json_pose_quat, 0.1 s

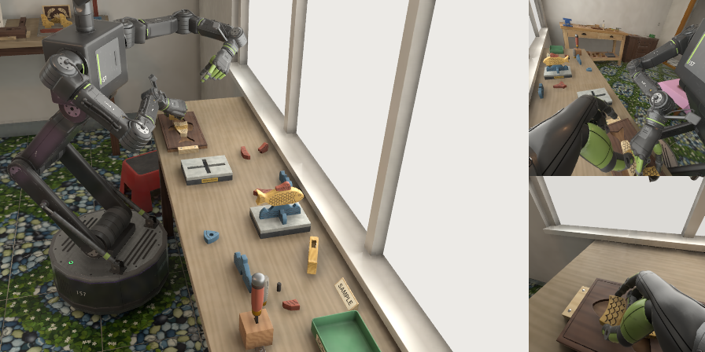R 238 259 59, -31 52 -79, 85 53 1, 33, tips 16 14 124, 16 79 126, 6 45 63, -10 43 56, -22 42 51. L 366 258 250, -65 -28 -70, -39 92 -2, 43, tips 15 -7 124, 15 -87 125, 6 -43 74, -10 -40 66, -21 -39 59. Base. Camera 1111 -1694 1105, -20 82 -54, 96 26 4
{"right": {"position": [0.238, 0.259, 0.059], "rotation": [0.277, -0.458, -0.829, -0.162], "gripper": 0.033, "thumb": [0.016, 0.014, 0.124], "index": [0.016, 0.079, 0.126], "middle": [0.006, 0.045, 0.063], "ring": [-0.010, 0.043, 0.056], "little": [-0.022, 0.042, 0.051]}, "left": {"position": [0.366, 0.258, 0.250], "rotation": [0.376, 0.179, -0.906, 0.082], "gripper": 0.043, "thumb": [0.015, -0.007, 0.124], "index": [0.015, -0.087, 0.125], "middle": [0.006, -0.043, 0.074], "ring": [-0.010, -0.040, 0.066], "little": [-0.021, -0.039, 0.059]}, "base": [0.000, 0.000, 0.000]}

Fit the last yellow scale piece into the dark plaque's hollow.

{"right": {"position": [0.243, 0.260, 0.058], "rotation": [0.274, -0.458, -0.830, -0.164], "gripper": 0.018, "thumb": [0.017, 0.030, 0.122], "index": [0.017, 0.064, 0.123], "middle": [0.006, 0.044, 0.063]}, "left": {"rotation": [0.375, 0.179, -0.906, 0.082], "ring": [-0.010, -0.040, 0.065]}}
